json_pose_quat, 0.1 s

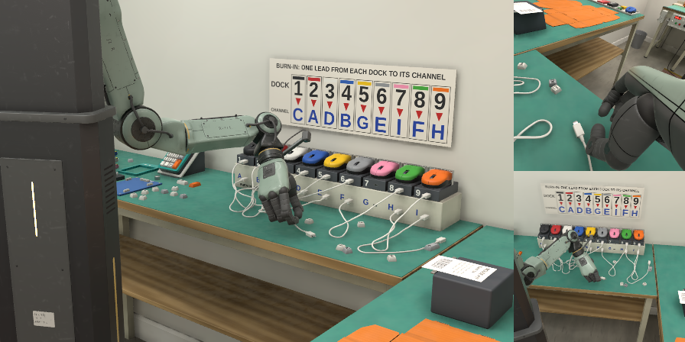R 240 -449 36, 0 -43 -90, -100 8 -3, 6, tips 23 38 128, 24 74 130, 8 52 89, -13 48 79. Base. Camera -1298 -672 552, 95 20 -24, 21 -98 0
{"arm": {"position": [0.240, -0.449, 0.036], "rotation": [0.149, 0.659, -0.720, 0.160], "gripper": 0.006, "thumb": [0.023, 0.038, 0.128], "index": [0.024, 0.074, 0.130], "middle": [0.008, 0.052, 0.089], "ring": [-0.013, 0.048, 0.079]}, "base": [0.000, 0.000, 0.000]}

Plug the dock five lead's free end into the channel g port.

{"arm": {"position": [0.247, -0.450, 0.036], "rotation": [0.138, 0.683, -0.700, 0.158], "gripper": 0.009, "thumb": [0.022, 0.034, 0.128], "index": [0.023, 0.078, 0.130], "ring": [-0.014, 0.048, 0.079]}}
